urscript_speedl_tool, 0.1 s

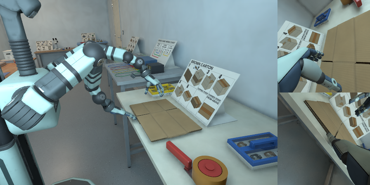R -127 507 803, 0 100 -2, 95 0 32, 23, tips 47 87 63, 22 117 86, 3 129 85, -15 121 82. L 70 385 909, -1 100 -1, -90 0 44, 81, tips 13 10 103, 18 -89 104, 3 -90 105, -11 -90 102. Base. Camera 1282, -2 38 93, 100 5 0

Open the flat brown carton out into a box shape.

speedl(in_tool([-0.058, -0.033, -0.028, 0.00, 0.00, 0.00]), a=5) # right
rq_move(182) # right
set_thumb([0.000, 0.000, 0.000]) # right
set_index([0.000, 0.000, 0.000]) # right
set_middle([0.000, 0.000, 0.000]) # right
set_ring([0.000, 0.000, 0.000]) # right
speedl(in_tool([-0.010, -0.039, 0.012, 0.00, 0.00, 0.00]), a=5) # left
rq_move(0) # left
set_thumb([0.000, 0.000, 0.000]) # left
set_index([0.000, 0.000, 0.000]) # left
set_middle([0.000, 0.000, 0.000]) # left
set_ring([0.000, 0.000, 0.000]) # left
set_base([0.000, 0.000, 0.00])
